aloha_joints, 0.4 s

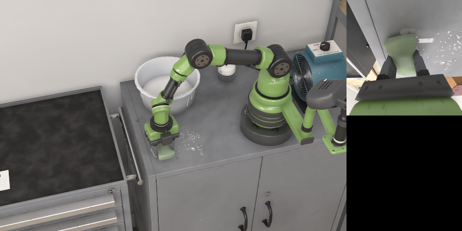R joints -2 65 88 -9 31 76, 357 10 15, 0 -1 -100, -99 -14 0, 41. Camera 618 1176 1347, -18 -69 -71, -97 26 -1
[-0.030, 1.138, 1.536, -0.151, 0.544, 1.332, 0.44]

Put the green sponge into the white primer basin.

[-0.115, 1.017, 2.026, -0.057, 0.116, 1.543, 0.42]
